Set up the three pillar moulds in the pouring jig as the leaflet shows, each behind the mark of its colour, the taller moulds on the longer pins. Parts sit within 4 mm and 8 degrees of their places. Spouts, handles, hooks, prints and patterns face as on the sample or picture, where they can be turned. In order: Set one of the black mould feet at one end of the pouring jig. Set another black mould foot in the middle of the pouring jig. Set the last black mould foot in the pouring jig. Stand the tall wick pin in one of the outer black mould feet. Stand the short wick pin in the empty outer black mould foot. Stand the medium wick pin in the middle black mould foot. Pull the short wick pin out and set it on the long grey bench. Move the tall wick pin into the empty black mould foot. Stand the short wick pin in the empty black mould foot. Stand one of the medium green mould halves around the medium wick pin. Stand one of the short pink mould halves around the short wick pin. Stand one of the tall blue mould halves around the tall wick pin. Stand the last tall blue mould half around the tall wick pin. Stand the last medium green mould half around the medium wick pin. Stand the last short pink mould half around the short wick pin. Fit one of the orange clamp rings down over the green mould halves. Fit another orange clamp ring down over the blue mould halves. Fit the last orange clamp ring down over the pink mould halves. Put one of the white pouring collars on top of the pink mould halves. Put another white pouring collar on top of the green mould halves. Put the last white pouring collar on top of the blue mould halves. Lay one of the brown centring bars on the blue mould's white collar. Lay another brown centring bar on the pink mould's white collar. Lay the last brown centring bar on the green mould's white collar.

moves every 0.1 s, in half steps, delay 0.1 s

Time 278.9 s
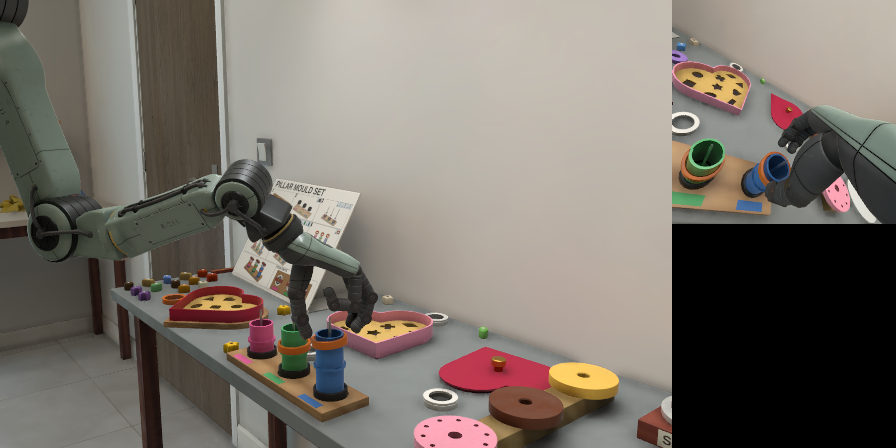C510 R497582487505600502595495532060t520517649i531595650m508596649r487548579e389545503

hold
Rt500499500i500501500m500501500
hold
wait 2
R498508500496500497500
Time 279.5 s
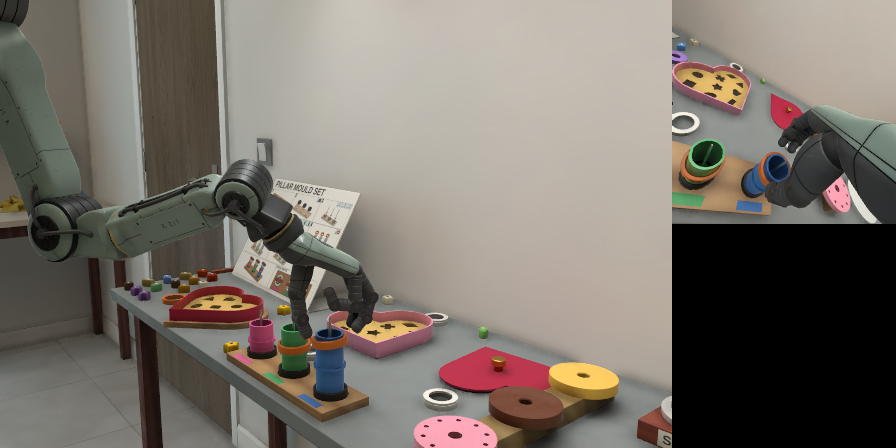C510 R497582487505600502595495532061t519516649i531596650m508596649r487548579e389545503

R498516502493498494500
R496518501491498494500
R496514501491500494500
R498510502
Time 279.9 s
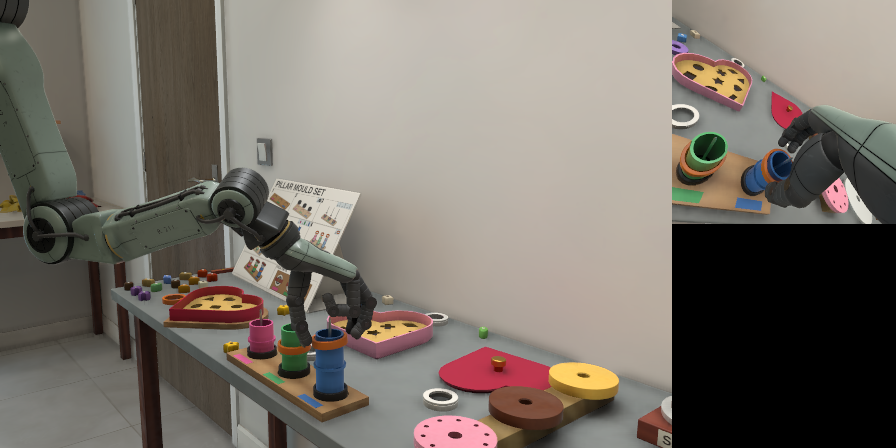C510 R496585487509600497594493533061t519516649i531596650m508596649r487548579e387546504

hold
hold
hold
Rt500504500i500496500m500497500
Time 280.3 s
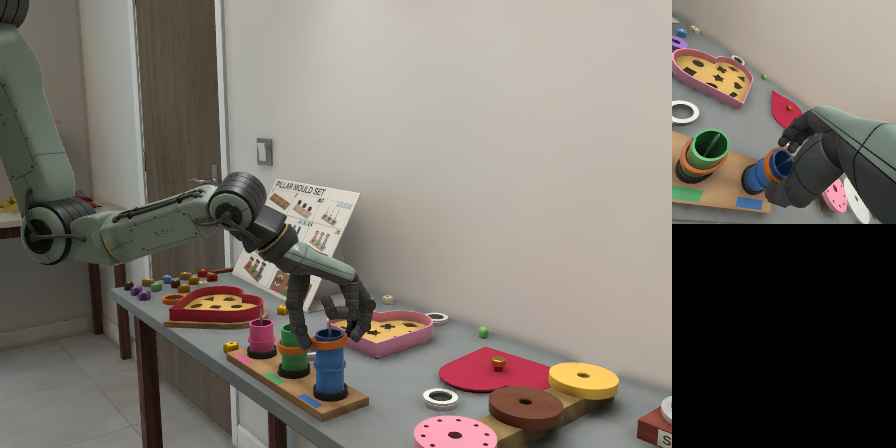C510 R496586487510599495594493533061t519516649i531596650m508596649r487548579e385547505

Rt500507500i500493500m500494500
Rt500510500i500490500m500491500
Rt500511500i500489500m500489501
Rt500504500i499497500m500499500
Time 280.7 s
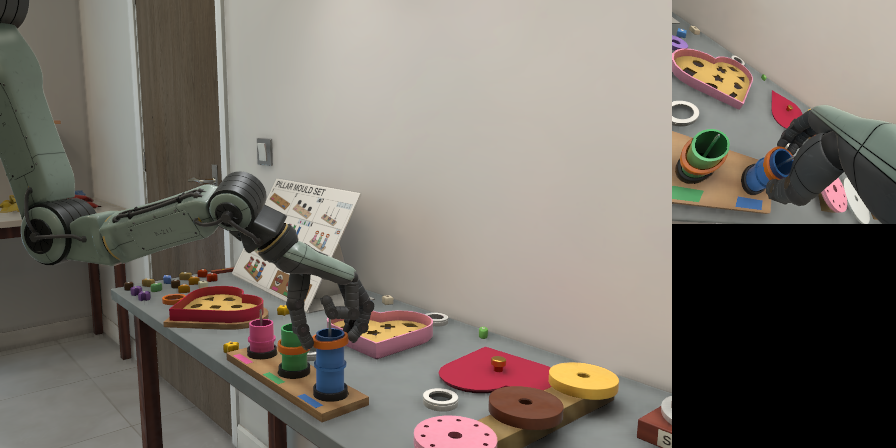C510 R496586487510599495594493533052t519520649i531591650m508591650r487548579e385547505

Rt501518497i499493498m500495498r500501498
Rt503531493i498488497m500490496r500500496
Rt503534491i498484496m500486495
Rt503535491i498481496m500483495r500500497
Rr500500497
